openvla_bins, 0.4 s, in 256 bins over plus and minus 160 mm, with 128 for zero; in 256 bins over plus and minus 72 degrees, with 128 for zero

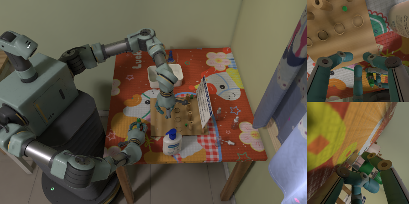R -73 126 1298, 10 -45 89, 3 -89 -46, 28, tips 0 29 103, 18 7 152, -17 4 150. L 63 55 1223, 3 64 77, 18 76 -63, 23, tips 0 20 146, 17 -10 146, -17 -9 146. Base. Camera 1102, -3 -64 -77

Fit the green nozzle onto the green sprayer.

128 128 128 128 128 128 23 128 128 128 128 128 128 128 128 128 171 134 136 126 78 66 42 128 128 128 128 128 128 128 128 128 128 128 128
